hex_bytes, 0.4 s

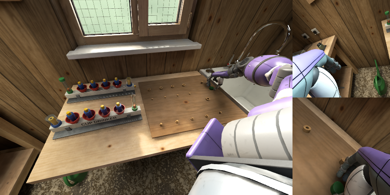R 451 441 566, -1 100 0, -40 0 92, 35, tips 15 22 125, 24 72 125, 6 72 125, -10 40 66. L -476 133 -107, 0 100 0, 69 0 -72, 96, tips 15 12 123, 21 -106 124, 4 -106 125, -13 -107 122. Base. Head -44 44. Camera 473, 0 70 72, 100 0 0

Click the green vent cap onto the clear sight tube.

7F57FB8678067E8800EE18028867DF7F57C67F68017C57ED8008007D8800800800800800800000800800800800800800800800800800800800800800800800800
